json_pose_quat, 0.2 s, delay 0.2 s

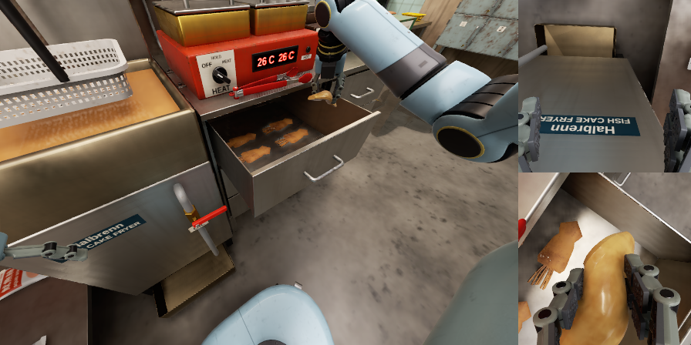R 471 -508 197, 12 -38 -92, -80 -59 13, 38. L 402 244 94, -1 1 -100, 0 100 1, 104. Camera 141 -43 445, 55 -36 -75, -55 -83 0
{"right": {"position": [0.471, -0.508, 0.197], "rotation": [0.145, 0.879, -0.431, 0.141], "gripper": 0.038}, "left": {"position": [0.402, 0.244, 0.094], "rotation": [0.003, 0.000, -1.000, -0.003], "gripper": 0.104}}

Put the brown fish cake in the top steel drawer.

{"right": {"position": [0.453, -0.498, 0.098], "rotation": [0.126, 0.868, -0.465, 0.123], "gripper": 0.036}}
